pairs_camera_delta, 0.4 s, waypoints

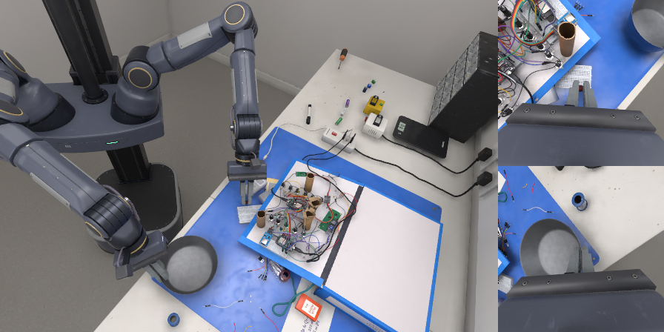R -218 275 671, 31 78 55, -90 42 -9, 4. L -8 103 815, -2 94 33, -98 4 -17, 8. Camera 749, 11 -62 -78

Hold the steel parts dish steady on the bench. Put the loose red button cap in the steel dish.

R: position x=-1 y=+2 z=+1 rotation rx=+0.0 ry=-0.1 rz=+0.2 grip=-4 | L: position x=-73 y=+48 z=-80 rotation rx=-1.8 ry=+15.1 rz=+19.3 grip=-8
